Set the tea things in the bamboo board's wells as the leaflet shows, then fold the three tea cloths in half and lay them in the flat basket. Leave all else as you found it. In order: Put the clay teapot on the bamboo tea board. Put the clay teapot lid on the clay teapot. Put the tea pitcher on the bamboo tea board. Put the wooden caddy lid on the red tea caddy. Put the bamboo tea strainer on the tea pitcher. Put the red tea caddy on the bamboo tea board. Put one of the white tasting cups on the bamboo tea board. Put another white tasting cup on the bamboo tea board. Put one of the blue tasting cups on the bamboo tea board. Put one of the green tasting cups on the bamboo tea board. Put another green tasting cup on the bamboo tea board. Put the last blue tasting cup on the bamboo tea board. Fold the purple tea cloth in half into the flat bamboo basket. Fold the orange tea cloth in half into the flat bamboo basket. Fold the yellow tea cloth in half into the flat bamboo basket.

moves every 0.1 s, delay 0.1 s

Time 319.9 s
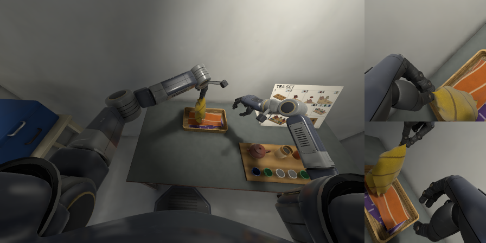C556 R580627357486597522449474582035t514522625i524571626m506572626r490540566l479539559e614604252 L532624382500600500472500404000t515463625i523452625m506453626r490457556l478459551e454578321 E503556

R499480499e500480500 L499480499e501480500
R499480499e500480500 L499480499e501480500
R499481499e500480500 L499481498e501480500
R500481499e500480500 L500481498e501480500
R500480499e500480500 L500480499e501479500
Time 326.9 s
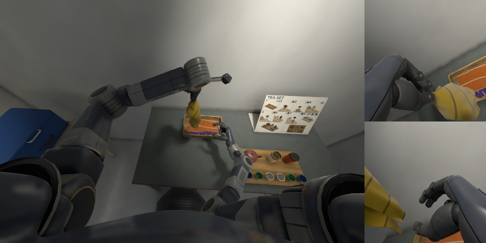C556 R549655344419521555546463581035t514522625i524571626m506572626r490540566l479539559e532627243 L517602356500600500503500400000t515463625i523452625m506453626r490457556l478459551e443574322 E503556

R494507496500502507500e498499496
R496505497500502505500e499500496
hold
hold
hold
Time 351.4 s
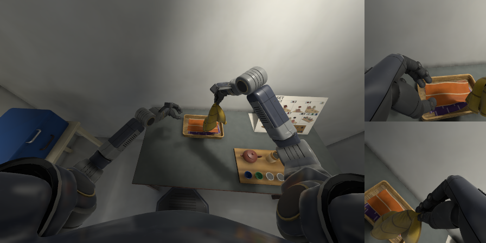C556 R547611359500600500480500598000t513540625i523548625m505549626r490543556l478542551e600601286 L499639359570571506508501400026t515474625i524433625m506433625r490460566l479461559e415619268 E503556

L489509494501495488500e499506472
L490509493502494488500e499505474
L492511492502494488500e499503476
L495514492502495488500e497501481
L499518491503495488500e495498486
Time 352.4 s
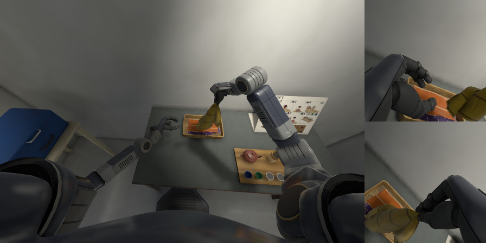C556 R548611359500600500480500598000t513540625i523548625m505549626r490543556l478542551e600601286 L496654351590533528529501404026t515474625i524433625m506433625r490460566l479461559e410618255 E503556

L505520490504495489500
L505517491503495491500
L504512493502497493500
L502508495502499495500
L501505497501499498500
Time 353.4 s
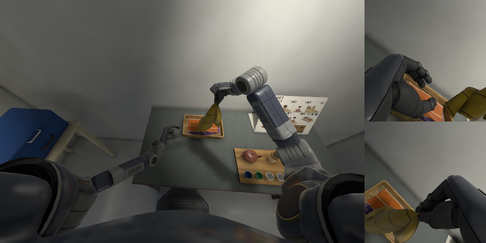C556 R547611359500600500480500598000t513540625i523548625m505549626r490543556l478542551e600601286 L498663347592514537537500407026t515474625i524433625m506433625r490460566l479461559e413620259 E503556

hold
L500501500
hold
hold
hold
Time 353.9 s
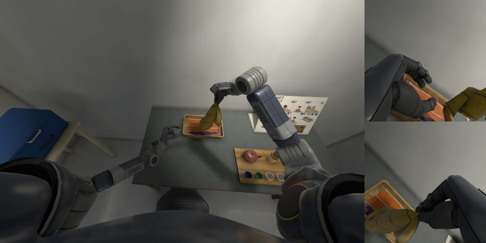C556 R547611359500600500480500598000t513540625i523548625m505549626r490543556l478542551e600601286 L498663347592514537537500407026t515474625i524433625m506433625r490460566l479461559e413620259 E503556

hold
hold
hold
hold
hold
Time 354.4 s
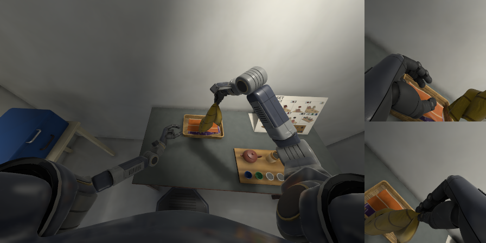C556 R547611359500600500480500598000t513540625i523548625m505549626r490543556l478542551e600601286 L498663347592514537537500407026t515474625i524433625m506433625r490460566l479461559e413620259 E503556

hold
hold
hold
hold
hold
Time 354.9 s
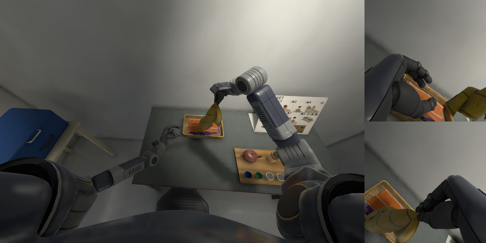C556 R547611359500600500480500598000t513540625i523548625m505549626r490543556l478542551e600601286 L498663347592514537537500407026t515474625i524433625m506433625r490460566l479461559e413620259 E503556

hold
hold
hold
hold
hold
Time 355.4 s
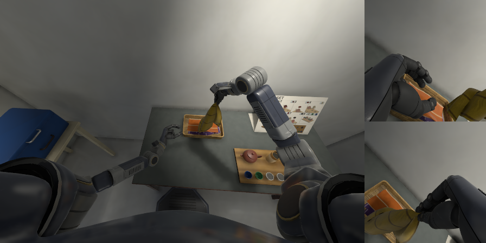C556 R547611359500600500480500598000t513540625i523548625m505549626r490543556l478542551e600601286 L498663347592514537537500407026t515474625i524433625m506433625r490460566l479461559e413620259 E503556

hold
hold
hold
hold
hold
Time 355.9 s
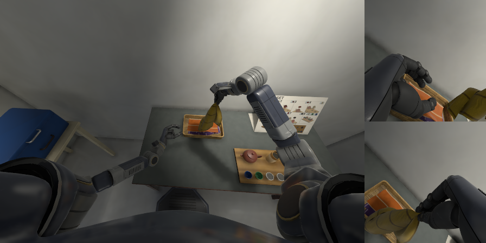C556 R547611359500600500480500598000t513540625i523548625m505549626r490543556l478542551e600601286 L498663347592514537537500407026t515474625i524433625m506433625r490460566l479461559e413620259 E503556

hold
hold
hold
hold
R500481499
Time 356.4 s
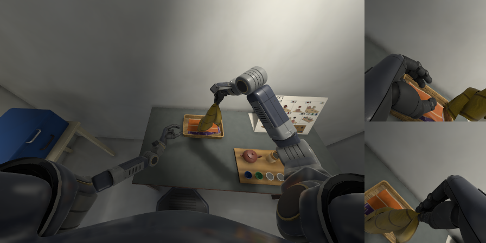C556 R547611359500600500480500598000t513540625i523548625m505549626r490543556l478542551e600601286 L498663347592514537537500407026t515474625i524433625m506433625r490460566l479461559e413620259 E503556

R500457499
R500427499e503453534 L499500499
R499412499e501439538
R498439498
R499487498
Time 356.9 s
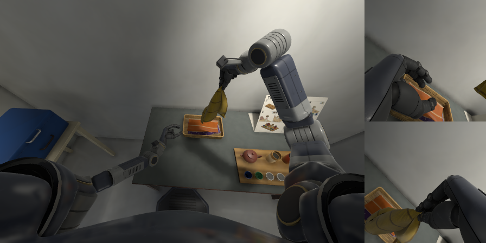C556 R547579360500600501480499598000t513540625i523548625m505549626r490543556l478542551e601579300 L498663347592514537537500407026t515474625i524433625m506433625r490460566l479461559e413620259 E503556

R501552499
R502601500e501567457
R500558498
R500459497
R499409498e500439538
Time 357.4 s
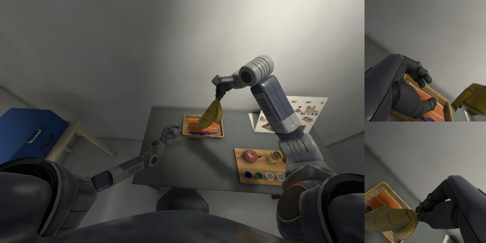C556 R547599359500600500480500598000t513540625i523548625m505549626r490543556l478542551e600590294 L498663347592514537537500407026t515474625i524433625m506433625r490460566l479461559e413620259 E503556

R497438497
R499496498
R501563500
R502605500e500568455
R500580497e499549463
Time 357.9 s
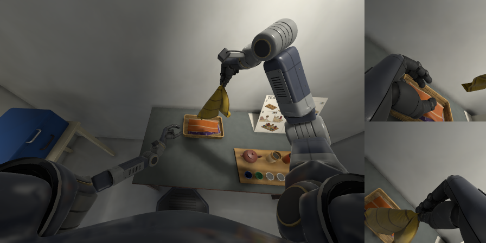C556 R548595360500600500480500598000t513540625i523548625m505549626r490543556l478542551e601595291 L498663347592514537537500407026t515474625i524433625m506433625r490460566l479461559e413620259 E503556

hold
hold
hold
hold
hold
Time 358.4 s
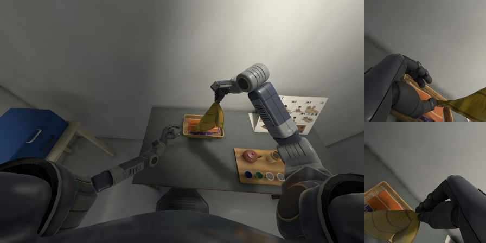C556 R547609359500600500480500598000t513540625i523548625m505549626r490543556l478542551e600599287 L498663347592514537537500407026t515474625i524433625m506433625r490460566l479461559e413620259 E503556

hold
hold
hold
hold
hold
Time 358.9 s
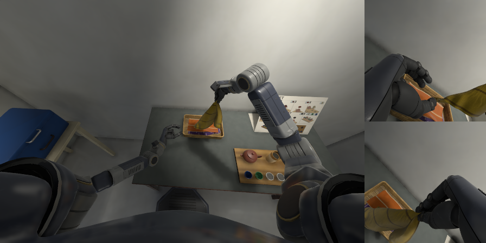C556 R547609359500600500480500598000t513540625i523548625m505549626r490543556l478542551e600599287 L498663347592514537537500407026t515474625i524433625m506433625r490460566l479461559e413620259 E503556

hold
hold
hold
hold
hold
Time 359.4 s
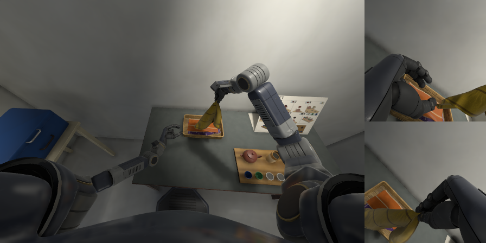C556 R547609359500600500480500598000t513540625i523548625m505549626r490543556l478542551e600599287 L498663347592514537537500407026t515474625i524433625m506433625r490460566l479461559e413620259 E503556

hold
hold
hold
hold
hold
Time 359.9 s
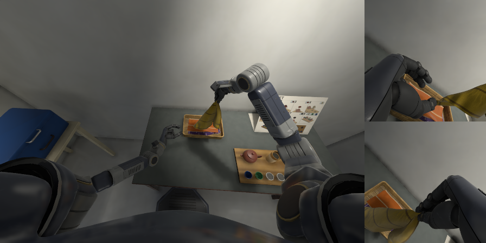C556 R547609359500600500480500598000t513540625i523548625m505549626r490543556l478542551e600599287 L498663347592514537537500407026t515474625i524433625m506433625r490460566l479461559e413620259 E503556

hold
hold
hold
hold
hold
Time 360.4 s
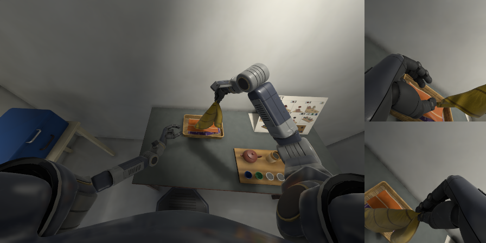C556 R547609359500600500480500598000t513540625i523548625m505549626r490543556l478542551e600599287 L498663347592514537537500407026t515474625i524433625m506433625r490460566l479461559e413620259 E503556

hold
hold
hold
hold
hold
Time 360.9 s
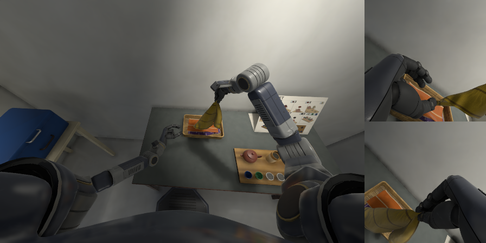C556 R547609359500600500480500598000t513540625i523548625m505549626r490543556l478542551e600599287 L498663347592514537537500407026t515474625i524433625m506433625r490460566l479461559e413620259 E503556

hold
hold
hold
hold
hold
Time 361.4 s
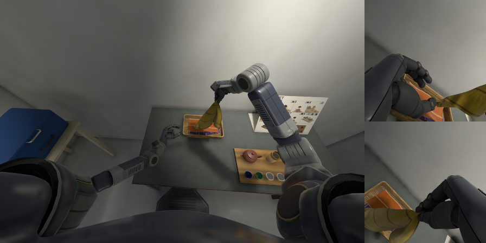C556 R547609359500600500480500598000t513540625i523548625m505549626r490543556l478542551e600599287 L498663347592514537537500407026t515474625i524433625m506433625r490460566l479461559e413620259 E503556

hold
hold
hold
hold
hold
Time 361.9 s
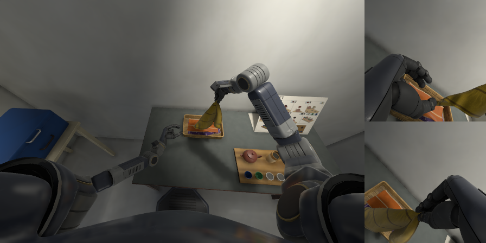C556 R547609359500600500480500598000t513540625i523548625m505549626r490543556l478542551e600599287 L498663347592514537537500407026t515474625i524433625m506433625r490460566l479461559e413620259 E503556

hold
hold
hold
hold
R499500499500502500500 L500500497500498499500
R498500499500504500500 L500500496499496498500
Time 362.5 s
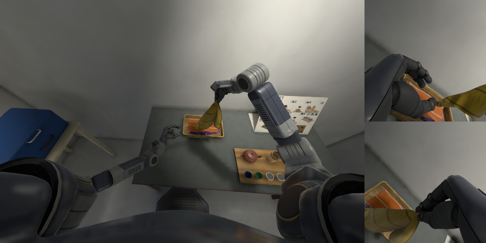C556 R547609359500600500481500598000t513540625i523548625m505549626r490543556l478542551e600599287 L498663347592514538538500407026t515474625i524433625m506433625r490460566l479461559e413620258 E503556

R496500500500507500500 L501499494499494497500
R494500500500510500500 L501499492498493497500
R493499500500511500500 L501499491498492496500
R493499500500512500500 L501498491499492496500
R494499500501513500500 L501498492499492496500e507504490
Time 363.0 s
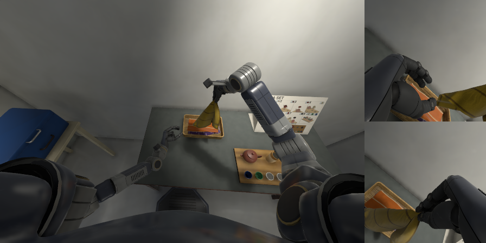C556 R544608360500600500499500600000t513541625i523548625m505549626r490543556l478542551e596598291 L498662344587509549550495413026t515474625i524433625m506433625r490460566l479461559e418623250 E503556

R494500500500512500500 L501498492498491496500e504502496
R493500501500512499500 L501498491498491496500e502501500
R493499501500513499500 L501499491498492496500e502501502
R493499501500513500500 L501499492498492495500e502501505
R494499501500512500500 L501498492498491495500e501500510
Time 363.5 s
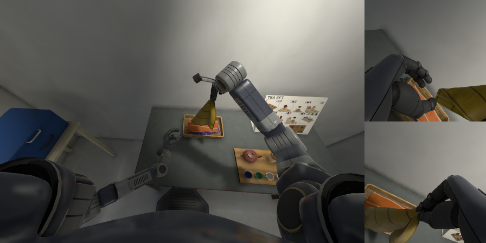C556 R541607361500600500523500597000t514541625i523548625m505549626r490543556l478542551e591597297 L499660340578505562562487423026t515474625i524433625m506433625r490460566l479461559e420624249 E503556

R494500500500512500500 L502498491498491496500e501500513
R493500500500513500500 L502498491499492496500e503501513
R493499500500512500500 L502498492499492496500e505502510
R493499501500512500500 L501498492498491496500e507502507
R494500501500513500500i497491496 L501498492498491496500e508503504
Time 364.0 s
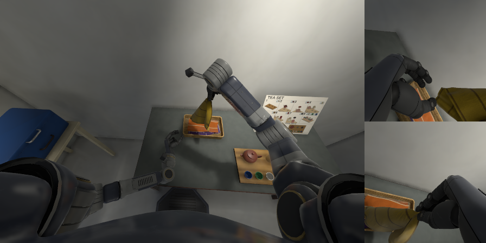C556 R537607362500600500545500589000t514541625i523549625m505548626r490543556l478542551e584594303 L499659337567502574573479435026t515474625i524433625m506433625r490460566l479461559e422625255 E503556

R494500500500513500500 L501499492499492496500e508503503
R494499500500512500500 L501499494499494497500e506503503
R493499500501512500500e492487511 L501499496499496498500e504501502
R492500501501512500500e501472514
R493500501500512500500e504463516
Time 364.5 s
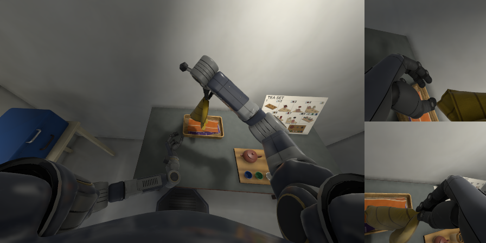C556 R534607363500600501565499576000t514541625i522549625m505548626r490543556l478542551e579588308 L499658334559500581578474443026t515474625i524433625m506433625r490460566l479461559e425626257 E503556

R494499500499513500500e501463515
R494499500500513500500e497466513
R494499500500512500500e493470511
R494499500500512500500e491473509
R493499500500513500500e489474508
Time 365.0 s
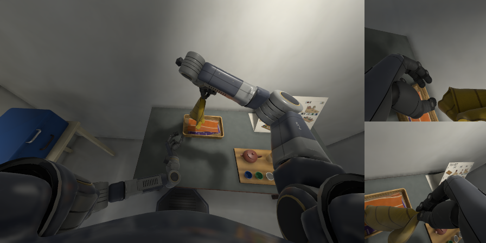C556 R530606364501600500581499559000t515541625i522549625m505548626r490543556l478542551e577570315 L499658335559500581578474443026t515474625i524433625m506433625r490460566l479461559e425626256 E503556

R494499501500513500500e487478507
R494499501500512500500e486479506
R493499500500512501500e486480505
R493499500500513501500e485484504
R494499500500513500500e485485503
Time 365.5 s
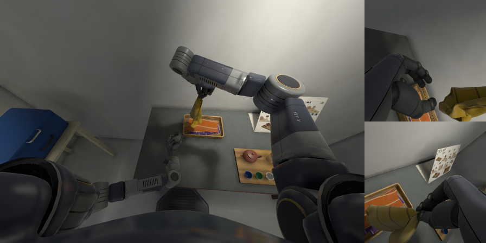C556 R527605365500600500593500537000t515541625i522549625m505547625r490543556l478542551e569559318 L499658335559500581578474443026t515474625i524433625m506433625r490460566l479461559e425626256 E503556

R494499500500512500500e484485503
R494500501500512500500e484486501
R494500500500511500500e485489501
R494499500501510500500e485491501
R496499500501508500500e490493500
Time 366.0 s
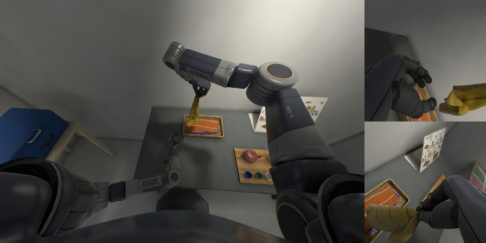C556 R523605366500600500599500516000t515541626i522549625m505547625r490543556l478542551e561552319 L499658334559500581578474443026t515474625i524433625m506433625r490460566l479461559e425626256 E503556

R498500499500505500500e493496500 L500501498
Re497498500
hold
hold
R500501499
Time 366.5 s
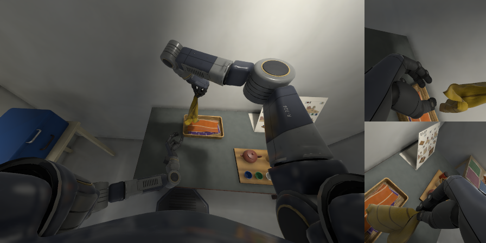C556 R523605366500600500599500512000t515541626i522549625m505547625r490543556l478542551e559551319 L499658334559500581578474443026t515474625i524433625m506433625r490460566l479461559e425626256 E503556

hold
hold
hold
hold
hold
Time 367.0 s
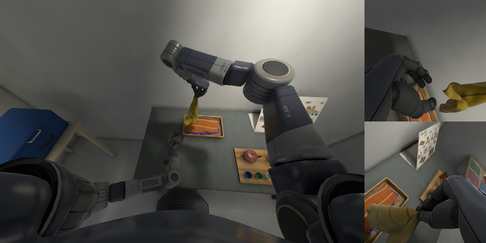C556 R523605366500600500599500512000t515541626i522549625m505547625r490543556l478542551e559551319 L499658334559500581578474443026t515474625i524433625m506433625r490460566l479461559e425626256 E503556

hold
hold
hold
L500500502500502499500
L501499505500503498500e494498507
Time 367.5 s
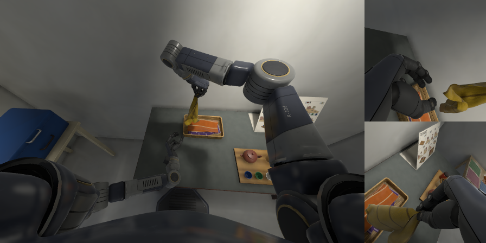C556 R523605366500600500599500512000t515541626i522549625m505547625r490543556l478542551e559551319 L499658335560500580577474442026t515474625i524433625m506433625r490460566l479461559e424625257 E503556

L501499508499505497500
L502499510499507496500
L501498511499507495500
L502498511499507495500
L501498512499507495500
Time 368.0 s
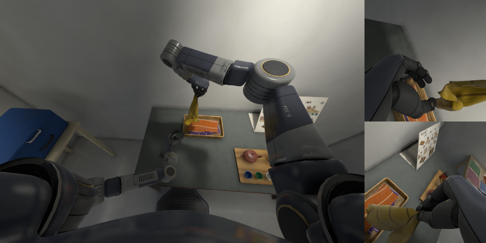C556 R523605366500600500599500512000t515541626i522549625m505547625r490543556l478542551e559551319 L500657340569496572568467434026t515474625i524433625m506433625r490460566l479461559e420623260 E503556

L502498511498507495500
L502498511498507496500
L503498511499507496500
L505499510500505497500
L508500509
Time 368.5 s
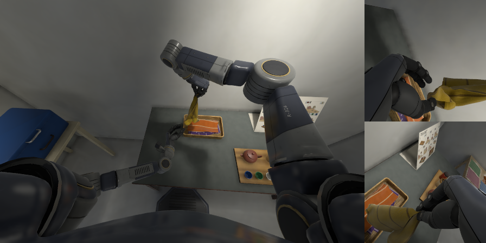C556 R523605366500600500599500512000t515541626i522549625m505547625r490543556l478542551e559551319 L502655347577492564556461427026t515474625i524433625m506433625r490460566l479461559e417621264 E503556

L509500508
L510499506500501500500
L509499506
L509499506500500500500
L508500506
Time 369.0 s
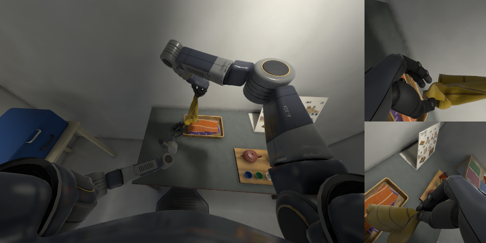C556 R523605366500600500599500512000t515541626i522549625m505547625r490543556l478542551e559551319 L507654351577492563555460427026t515474625i524433625m506433625r490460566l479461559e422624264 E503556

L507500504
L504500502
hold
hold
hold
Lt500495500i500505500m500505500
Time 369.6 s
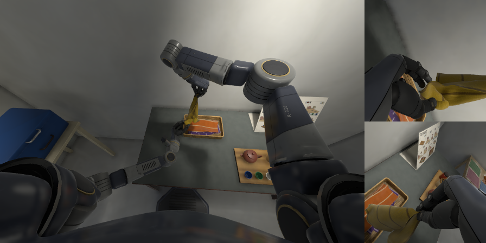C556 R523605366500600500599500512000t515541626i522549625m505547625r490543556l478542551e559551319 L509654353577492563555460427026t515474625i524433625m506433625r490460566l479461559e425625264 E503556

hold
Lt500495500i500505500m500505500
Lt500495500i500506500m500505500
Lt500495500i500505500m500505500
Lt500495500i500506500m500505500
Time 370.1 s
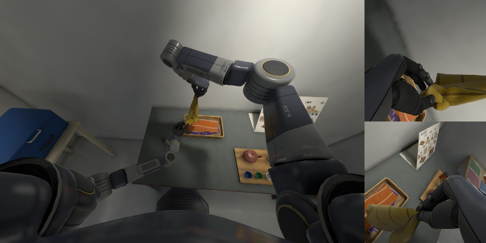C556 R523605366500600500599500512000t515541626i522549625m505547625r490543556l478542551e559551319 L509654353577492563555460427011t515466625i524441626m506440625r490460566l479461559e425625264 E503556

Lt500495500i500506500m500505500
Lt499495500i500506500m500505500
Lt499495500i500506500m500505500
Lt500495500i499506499m500505500
Lt500493499i499506498m500506499
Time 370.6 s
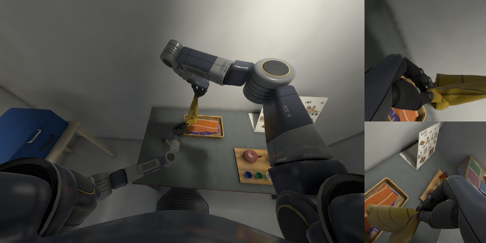C556 R523605366500600500599500512000t515541626i522549625m505547625r490543556l478542551e559551319 L509654353577492563555460427000t515462625i525448626m506447626r490460566l479461559e425625264 E503556

Lt500492499m500507499
Lt501491497i499505498m500505497
Lt502482493i497509497m499509495r500500497l500500498
Lt503474489i496513495m498512492
Lt503474489r500500497l500500497
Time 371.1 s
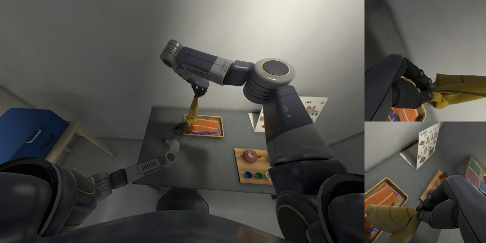C556 R523605366500600500599500512000t515541626i522549625m505547625r490543556l478542551e559551319 L509654353577492563555460427000t514460625i525451625m506448626r490460564l479461558e425625264 E503556

Lm499512493r500500497
Li495509496r500500497l501499498
Lr500500497l501499498
Lr500500497l501499498
Lm497512494l500500498
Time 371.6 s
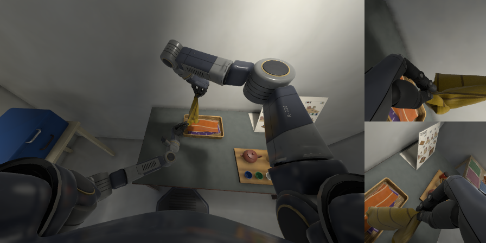C556 R523605366500600500599500512000t515541626i522549625m505547625r490543556l478542551e559551319 L509654353577492563555460427000t514459625i526453625m508448626r490460560l479460554e425625264 E503556

Lr500499497l500500498
Ll500500498
Ll500499498
Lr499499499
hold
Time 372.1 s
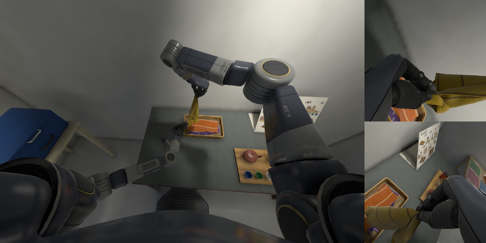C556 R523605366500600500599500512000t515541626i522549625m505547625r490543556l478542551e559551319 L509654353577492563555460427000t513459625i526453625m504448626r490459557l479459551e425625264 E503556

Lr499498499
hold
hold
hold
hold
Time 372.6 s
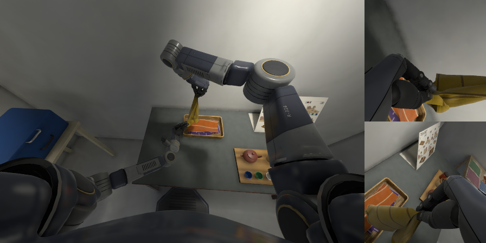C556 R523605366500600500599500512000t515541626i522549625m505547625r490543556l478542551e559551319 L509654353577492563555460427000t513459625i526453625m504448626r490457556l478459551e425625264 E503556

hold
hold
hold
hold
hold
